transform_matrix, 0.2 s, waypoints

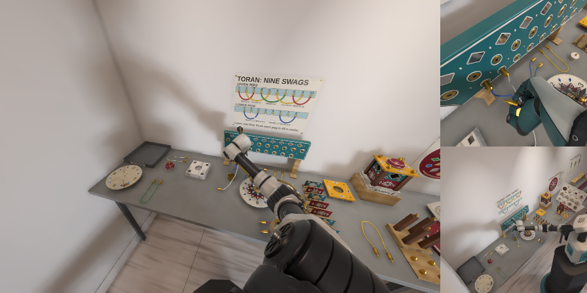R 481 -620 139, 64 10 -76, -43 -78 -46, 2, tips 18 34 106, 19 57 107, 6 45 63, -10 43 56, -22 41 51. Base. Head -45 35. Camera 56 -69 717, 58 -58 -58, -71 -71 0
matrix: 0.636 -0.426 0.643 0.481 -0.621 -0.778 0.098 -0.620 0.459 -0.462 -0.759 0.139; gripper: 0.002; thumb: 0.018 0.034 0.106; index: 0.019 0.057 0.107; middle: 0.006 0.045 0.063; ring: -0.010 0.043 0.056; little: -0.022 0.041 0.051
base: 0.000 0.000 0.000
head: -0.784 0.610

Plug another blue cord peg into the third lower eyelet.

matrix: 0.435 -0.645 0.628 0.443 -0.810 -0.585 -0.038 -0.649 0.392 -0.492 -0.777 0.153; gripper: 0.000; thumb: 0.019 0.043 0.102; index: 0.021 0.048 0.103; middle: 0.006 0.045 0.064; ring: -0.011 0.042 0.056; little: -0.021 0.041 0.052
